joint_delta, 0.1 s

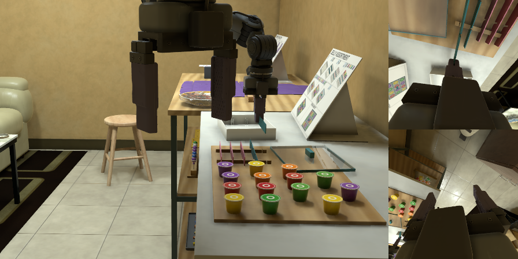R joints 82 25 -107 65 -69 2 131, 578 -213 279, 0 0 -100, 0 -100 0, 94. L joints -41 -7 53 103 -58 -57 -30, 31 449 91, 0 0 -100, -58 -82 0, 1. Torso joints 679. Base. Camera 1000 -517 389, -78 58 -24, 60 80 1

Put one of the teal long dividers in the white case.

R500499500499500500500500 L481526544454477547495499 B500500500
